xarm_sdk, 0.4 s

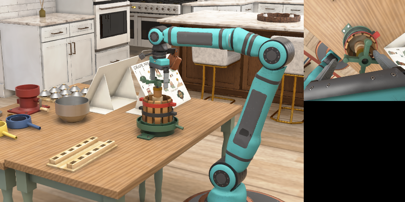R 420 -67 249, 0 0 -100, 78 -63 -1, 110. Camera -358 1987 798, 35 -89 -28, -93 -37 0
arm.set_servo_cartesian([420.0, -67.0, 248.7, -179.7, -0.1, 51.1])
arm.set_gripper_position(847)

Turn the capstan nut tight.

arm.set_servo_cartesian([359.8, -67.2, 247.5, -180.0, 0.0, 51.0])
arm.set_gripper_position(848)
